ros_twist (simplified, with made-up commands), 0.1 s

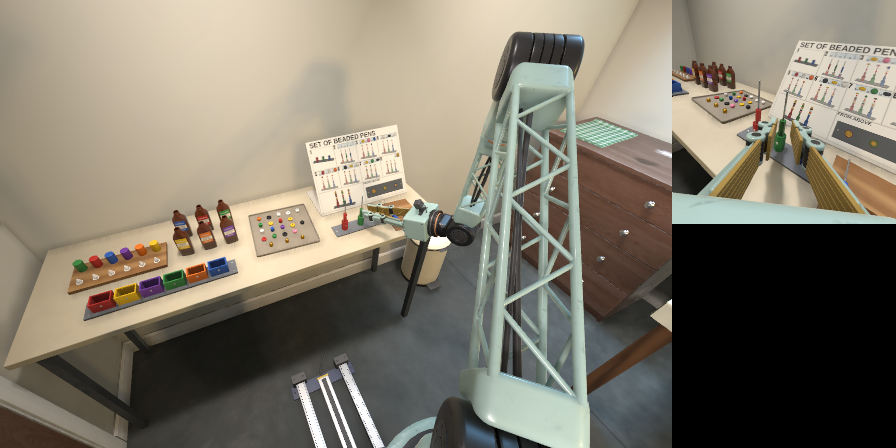R 809 -276 86, 82 51 -27, 53 -85 0, 28. Camera 58 177 803, 69 -28 -67, -38 -92 0

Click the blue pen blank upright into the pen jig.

twist: {linear: {x: -0.009, y: -0.036, z: 0.042}, angular: {x: -0.57, y: 0.47, z: -0.25}}
gripper: {position: 0.028}
